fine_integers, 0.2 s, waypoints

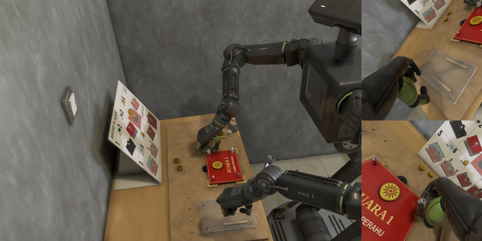R 483 -78 32, 1 1 -100, 99 16 2, 4, tips 18 33 106, 18 60 108, 7 44 67, -10 41 60, -21 40 54. L 440 294 107, 0 -1 -100, -91 42 0, 17, tips 17 -24 107, 17 -69 107, 6 -44 74, -10 -40 66, -22 -39 59. Base. Camera 550 970 992, 2 -80 -59, -99 6 -11
48332,-7801,3200,20302,23873,213,382,1784,3300,10625,1812,5983,10768,651,4381,6723,-1008,4125,5961,-2127,4008,5409,44026,29381,10731,16875,-26407,120,1709,1690,-2448,10651,1731,-6949,10744,635,-4364,7376,-1008,-3959,6558,-2176,-3892,5921,0,0,0

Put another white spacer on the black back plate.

48366,-7841,2343,20348,23849,263,122,1781,3539,10562,1853,5759,10656,649,4427,6669,-1041,4127,5867,-2088,4008,5419,44020,29360,10740,16773,-26479,209,1796,1703,-2457,10651,1731,-6912,10836,636,-4364,7386,-1013,-3980,6524,-2152,-3883,5918,0,-20,-2
